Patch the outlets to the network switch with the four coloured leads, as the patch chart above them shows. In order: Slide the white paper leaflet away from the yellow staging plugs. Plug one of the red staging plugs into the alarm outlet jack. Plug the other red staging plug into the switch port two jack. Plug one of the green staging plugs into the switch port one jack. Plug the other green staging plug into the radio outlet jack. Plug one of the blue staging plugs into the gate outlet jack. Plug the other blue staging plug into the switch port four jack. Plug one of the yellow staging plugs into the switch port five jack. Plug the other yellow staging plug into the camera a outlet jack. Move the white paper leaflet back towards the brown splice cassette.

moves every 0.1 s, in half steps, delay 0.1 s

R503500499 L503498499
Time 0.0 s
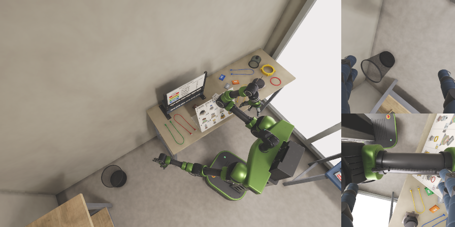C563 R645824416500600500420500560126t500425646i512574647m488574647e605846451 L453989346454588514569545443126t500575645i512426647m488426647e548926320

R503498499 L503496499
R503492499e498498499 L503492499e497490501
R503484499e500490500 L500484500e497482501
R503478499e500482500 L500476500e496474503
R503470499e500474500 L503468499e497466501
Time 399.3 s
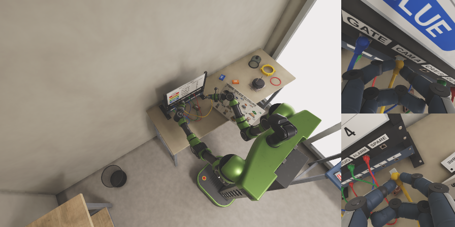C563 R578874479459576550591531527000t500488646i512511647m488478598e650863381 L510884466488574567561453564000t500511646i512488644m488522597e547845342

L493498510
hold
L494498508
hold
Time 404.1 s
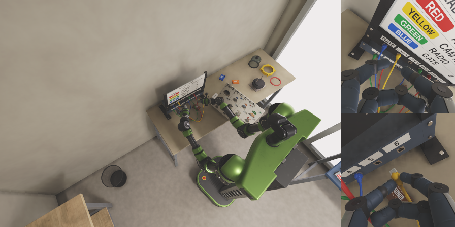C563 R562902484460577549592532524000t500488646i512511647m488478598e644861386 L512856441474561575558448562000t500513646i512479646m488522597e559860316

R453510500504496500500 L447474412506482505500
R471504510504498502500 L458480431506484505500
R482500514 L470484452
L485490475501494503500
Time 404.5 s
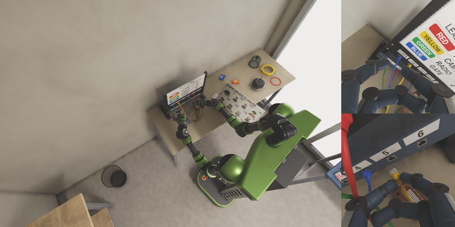C563 R551907483459576551591531528000t500489646i512511647m488478598e640860389 L501851423463555575553446566000t500513646i512479646m488522597e562862307

L494496488
hold
hold
hold
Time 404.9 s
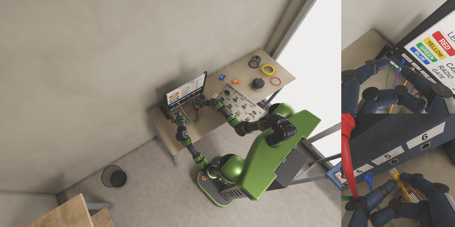C563 R550907484458575551591531528000t500489646i512511647m488478598e639860390 L499850420460555574551447567000t500513646i512479646m488522597e563862306

R499498502
R499500506501502498500
R498500508
R499500506501504498500 L501498498
R500500504501502498500
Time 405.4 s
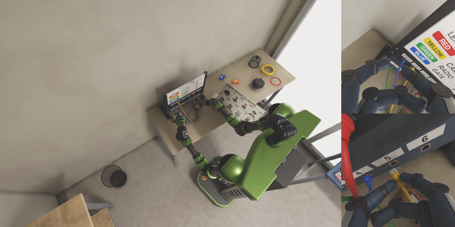C563 R550907485459575552591531528000t500489646i512511647m488478598e639859391 L499850420460555574551447567000t500513646i512479646m488522597e563862306

hold
hold
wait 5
R501500503
R502500505
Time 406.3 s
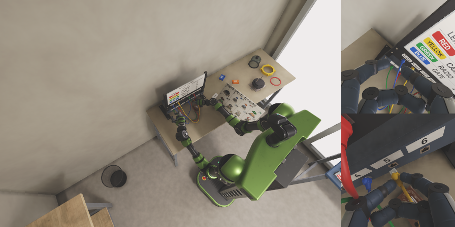C563 R550907486460575552591530527000t500489646i512511647m488478598e638859392 L499850420460555574551447567000t500513646i512479646m488522597e563862306

R500500509
R497498510
R497498507
R497498505
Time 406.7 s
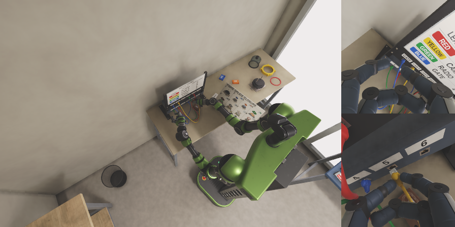C563 R550907487460575552591530527000t500489646i512511647m488478598e638859393 L499850420460555574551447567000t500513646i512479646m488522597e563862306

hold
hold
R502498501
R504498502
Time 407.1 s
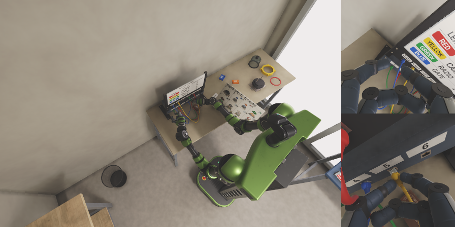C563 R549907488460575552591530527000t500489646i512511647m488478598e637858394 L499850420460555574551447567000t500513646i512479646m488522597e563862306

hold
R504498502500504500500
R498498499500514500500
R495500497500524500500
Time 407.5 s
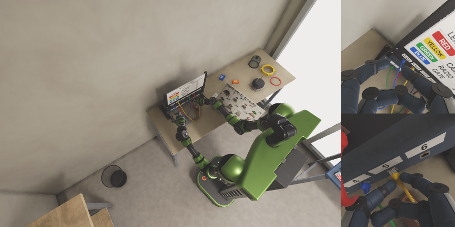C563 R550907489460575552592530527000t500489646i512511647m488478598e637858394 L499850420460555574551447567000t500513646i512479646m488522597e563862306

R488500497500530500500
R486498498500532500500
R487498500500522500500
R490500502500512500500
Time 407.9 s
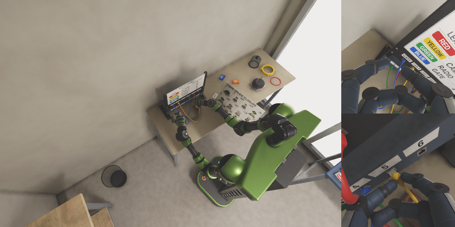C563 R549907488468575557594530514000t500490645i512512648m488478598e636859391 L499849420460555574551447567000t500513646i512479646m488522597e563862306

hold
R496500503
hold
hold
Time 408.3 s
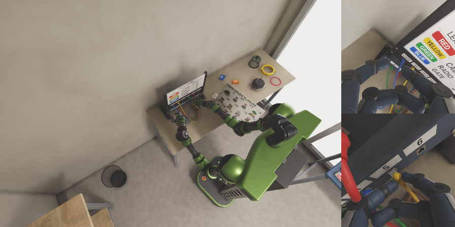C563 R548907488472575559595530507000t500492645i512514648m488478598e636859391 L499849420460555574551447567000t500513646i512479646m488522597e563862306

R502500496
R507500490501500498500
R509502486506498496500
R511502483513496495500
R509500486513496495500
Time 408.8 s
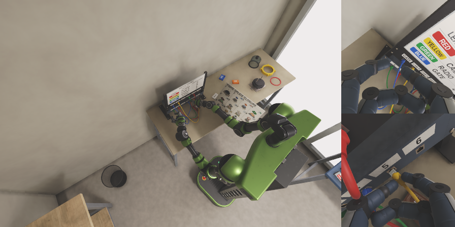C563 R549907487472575560595529508000t500492645i512513648m488478598e637859389 L499850420460555574551447567000t500513646i512479646m488522597e563862306

hold
hold
hold
hold
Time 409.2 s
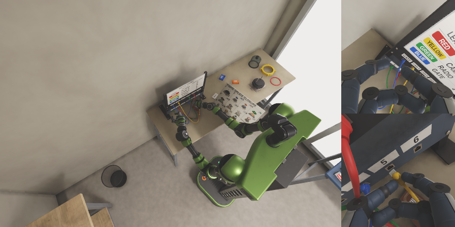C563 R550907486472572564596527511000t500492645i512513648m488478598e638860387 L499849420460555574551447567000t500513646i512479646m488522597e563862306

R495500502498500495500
R494498504496500489500
R492496507496500489500
R494496508
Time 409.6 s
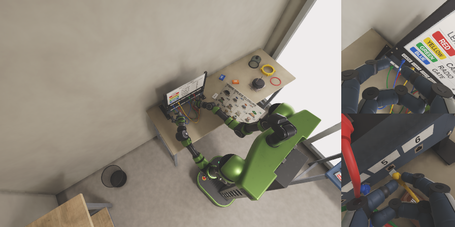C563 R549907486474573563596525511000t500492645i512513648m488478598e637860388 L499849420460555574551447567000t500513646i512479646m488522597e563862306

R495498506
R498500504
R499500502
hold
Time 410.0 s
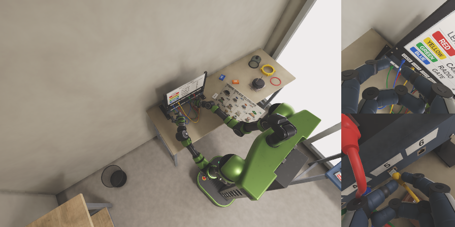C563 R548907488476574562597522511000t500492645i512513648m488478598e636859390 L499850420460555574551447567000t500513646i512479646m488522597e563862306

R502498501
hold
R504500502
R501500503500502500500
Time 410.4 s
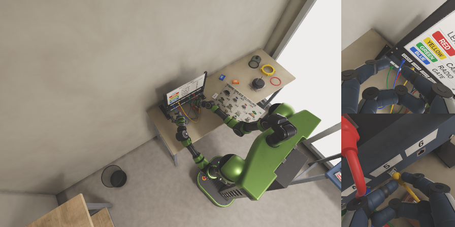C563 R548907488476574562597522511000t500492645i512513648m488478598e636859390 L499850420460555574551447567000t500513646i512479646m488522597e563862306

R497500501500512500500
R491498500500522500500
R487498500501530498500t500508497i500483493
R483498503501532498500
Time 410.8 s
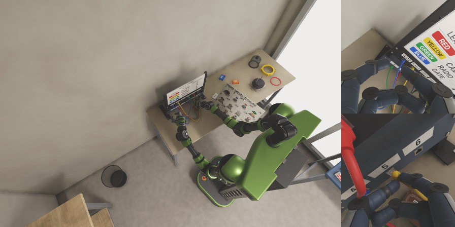C563 R548907488481575564597522503000t500494644i512510647m488478598e635859390 L499849420460555574551447567000t500513646i512479646m488522597e563862306

R484498506502524501500t500509496
Ri500481493
R492498507i500480492
hold
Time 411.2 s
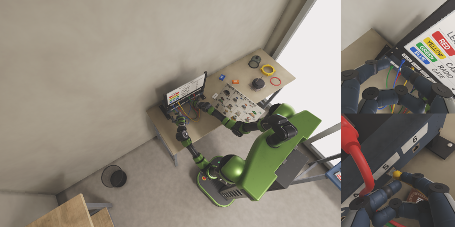C563 R547907488489574566597522490000t500497643i512513648m488479598e632858390 L499849420460555574551446567000t500513646i512479646m488522597e563862306

hold
R498498499
R503500493500502500500
R503502490501510498500
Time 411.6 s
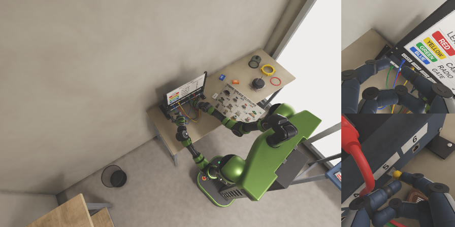C563 R547907488489574566597523490000t500497643i512512648m488479598e632858390 L499849420460555574551447567000t500513646i512479646m488522597e563862306

R497502492502522496500
R494500495502530496500
R491500496502532496500
R492498498502532496500
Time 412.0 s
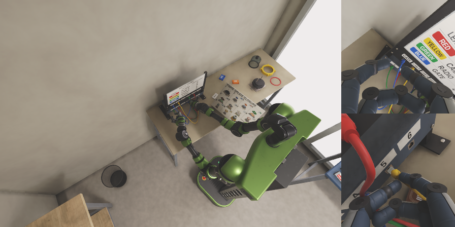C563 R547908486497574567596521480000t500497643i512509648m488479598e630858389 L499850420460555574551447567000t500513646i512479646m488522597e563862306

R496496500502524496500
hold
hold
R500498500
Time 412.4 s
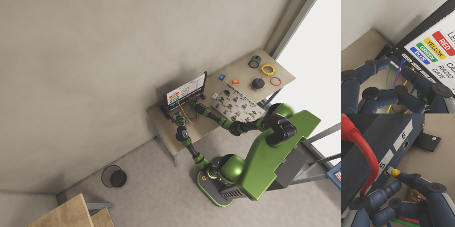C563 R546907486508574567592521467000t500497643i512509648m488479598e626856390 L499850420460555574551447567000t500513646i512479646m488522597e563862306

hold
hold
R500498500498496499500
R503498499498490499500
R505500498498484499500
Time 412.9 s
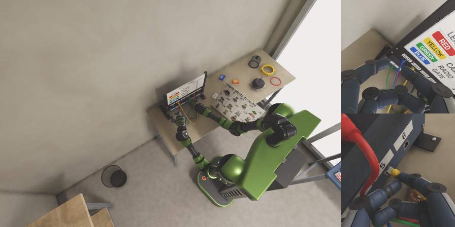C563 R546907486507574567592520468000t500497643i512509648m488479598e626856390 L499849420460555574551447567000t500513646i512479646m488522597e563862306

R505498498501480498500
R505498498501478498500
R505498498500478500500
R505498498500478500500
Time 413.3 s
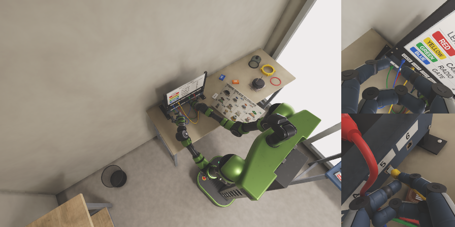C563 R547907486499574568596520479000t500497643i512509648m488479598e629858389 L499849420460555574551447567000t500513646i512479646m488522597e563862306

R505498498500478500500
R507500499501478498500
R507498499500478500500
R507498499500480500500
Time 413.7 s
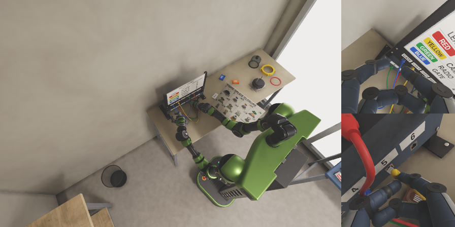C563 R548907486490574567598520493000t500497643i512509648m488479598e633859388 L499850420460555574551447567000t500513646i512479646m488522597e563862306

R505498498500482500500
R504498497500488500500
hold
R501498498
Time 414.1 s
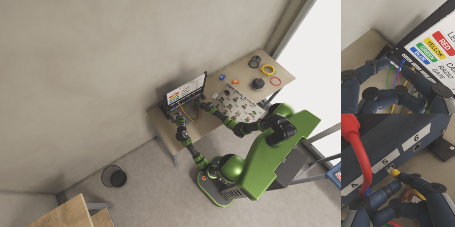C563 R548907486483574565598520502000t500497643i512509648m488479598e635859388 L499850420460555574551447567000t500513646i512479646m488522597e563862306

hold
hold
R500498500497506496500
R500496500495512493500
R498496499495512493500
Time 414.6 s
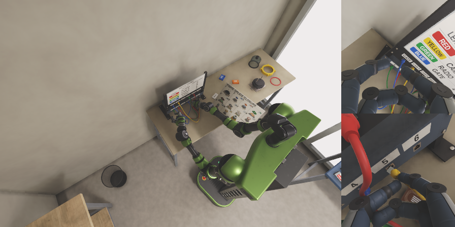C563 R548907486483574565598520502000t500497643i512509648m488479598e635859388 L499850420460555574551447567000t500513646i512479646m488522597e563862306

R497498501497508496500
hold
hold
R502498501501502498500
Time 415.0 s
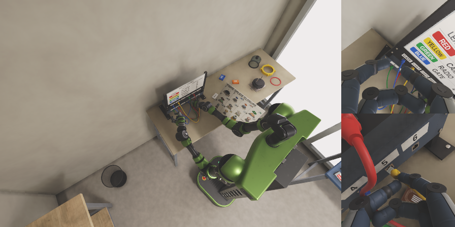C563 R548907486490576564598517496000t500497643i512509648m488479598e633859389 L499850420460555574551447567000t500513646i512479646m488522597e563862306

R504498502
hold
R504498502500500500500
hold
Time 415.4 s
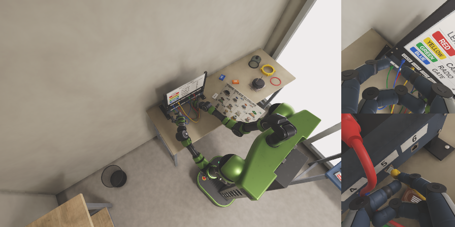C563 R548907486491576564599516495000t500497643i512509648m488479598e633858390 L499850420460555574551447567000t500513646i512479646m488522597e563862306

hold
hold
R498498499499510502500
R495498497499518502500
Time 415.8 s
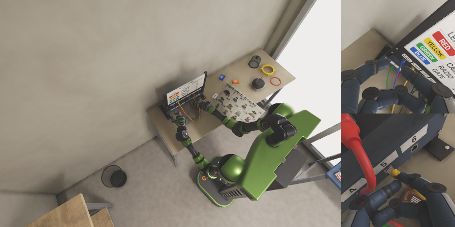C563 R548907487490576564599516495000t500497643i512508648m488479598e633859390 L499850420460555574551447567000t500513646i512479646m488522597e563862306

R492498498501524503500
R490498497502524501500
R489498499500522500500
R491498500500518500500
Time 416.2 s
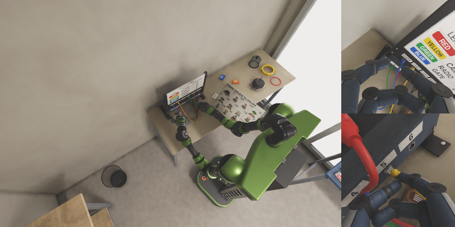C563 R547907486497576565597518483000t500497643i512508648m488479598e630858390 L499849420460555574551447567000t500513646i512479646m488522597e563862306

R493498501500514500500
R495500502
R494498504500504500500
hold
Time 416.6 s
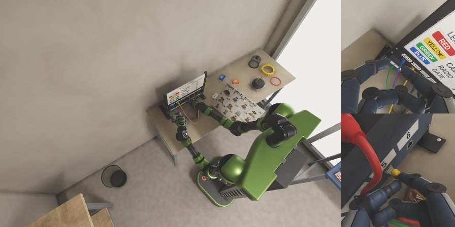C563 R546907486503576565595518475000t500497643i512509648m488479598e627857391 L499849420460555574551447567000t500513646i512479646m488522597e563862306

hold
hold
R496500505
R495500506
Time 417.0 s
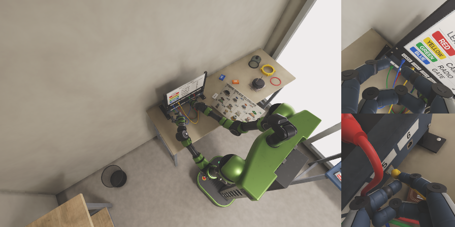C563 R546907486503576565595518474000t500497643i512509648m488479598e627856391 L499849420460555574551447567000t500513646i512479646m488522597e563862306

R494500508
hold
R494498508
hold
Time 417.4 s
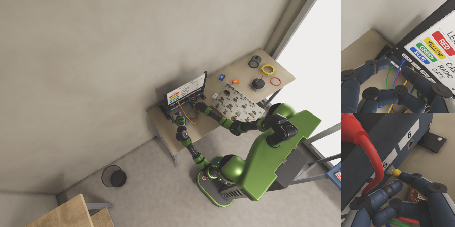C563 R546908487503576565595518474000t500498642i512510648m488479598e626856391 L499849420460555574551447567000t500513646i512479646m488522597e563862306

L500500500
hold
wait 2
R497498505503500495500
R496498503503500490500
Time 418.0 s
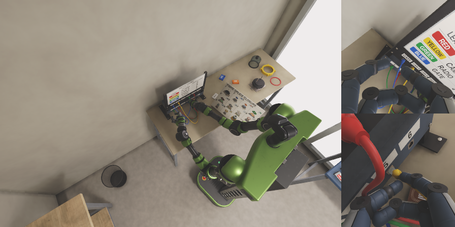C563 R546908487504576565595518474000t500499642i512511648m488479598e626856392 L499849420460555574551447567000t500513646i512479646m488522597e563862306

R496498503502500487500
R496500503502500487500
hold
R496500505
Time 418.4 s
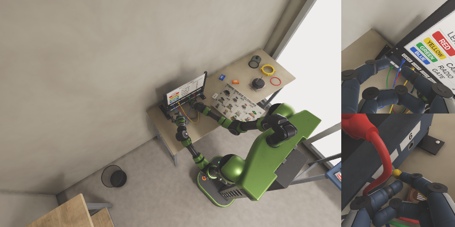C563 R546908487508575566596512474000t500499642i512511648m488479598e625855392 L499849420460555574551447567000t500513646i512479646m488522597e563862306

R495500506
R494500508
hold
hold
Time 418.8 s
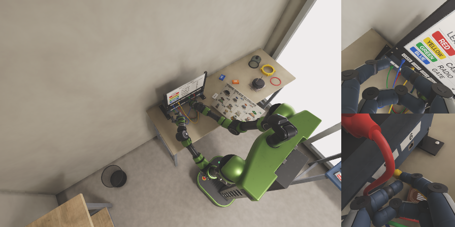C563 R546908487509575566596512473000t500499642i512511648m488479598e624855392 L499849420460555574551447567000t500513646i512479646m488522597e563862306

hold
Rt500495503i500499500
Rt500491504
Rt500486506i500499500
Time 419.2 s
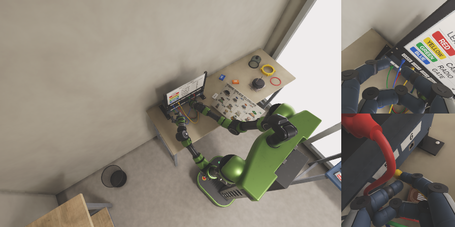C563 R545908487509575566596512474000t500498643i512513649m488479598e624855392 L499849420460555574551446567000t500513646i512479646m488522597e563862306

Rt500494502
Rt500500499
Rt500504498i500496499
hold
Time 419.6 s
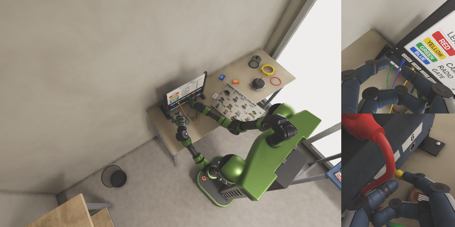C563 R545907488509575566596512474000t500493645i512516649m488478598e624855393 L499849420460555574551447567000t500513646i512479646m488522597e563862306

hold
hold
hold
R499502502499492497500
R500502500499486497500
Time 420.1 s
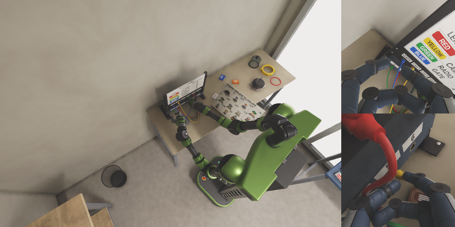C563 R545907488509575566596512474000t500496644i512516650m488478598e624855393 L499849420460555574551447567000t500513646i512479646m488522597e563862306

R502502501499482497500
R500500500500480500500
R500500500500480500500
R500500500500480500500
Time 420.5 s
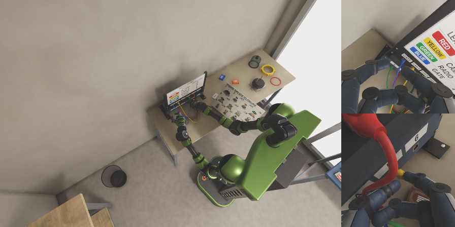C563 R545908487502575566598512484000t500496644i512517650m488478598e626856392 L499849420460555574551447567000t500513646i512479646m488522597e563862306

R502500501501480498500
R500500500501480498500
R500500500500484500500
R497500501
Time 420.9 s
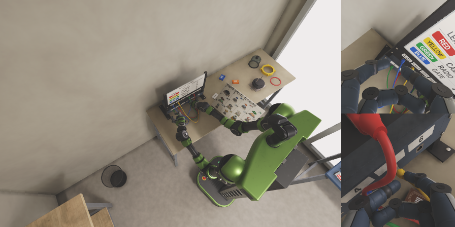C563 R546908487496575566599511494000t500495644i512517650m488478598e629857391 L499849420460555574551447567000t500513646i512479646m488522597e563862306

hold
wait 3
R495498502
R493498501
R491498500
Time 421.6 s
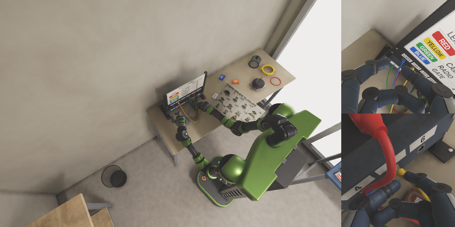C563 R546908487493575566599511498000t500495644i512518650m488478598e630857391 L499849420460555574551447567000t500513646i512479646m488522597e563862306

hold
hold
hold
R494498499
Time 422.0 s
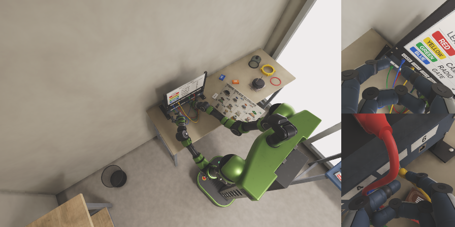C563 R545907487493575566599512497000t500495644i512520650m488478598e630857391 L499849420460555574551447567000t500513646i512479646m488522597e563862306

hold
R492498498
R492498498
hold
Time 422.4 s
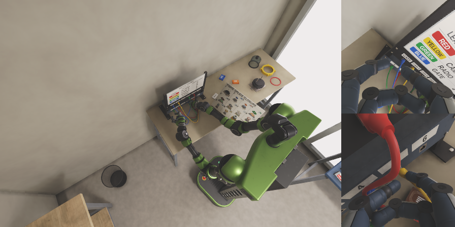C563 R545907486493575566599511497000t500496644i512521650m488478598e629857391 L499849420460555574551447567000t500513646i512479646m488522597e563862306

hold
hold
hold
R497500501501492498500
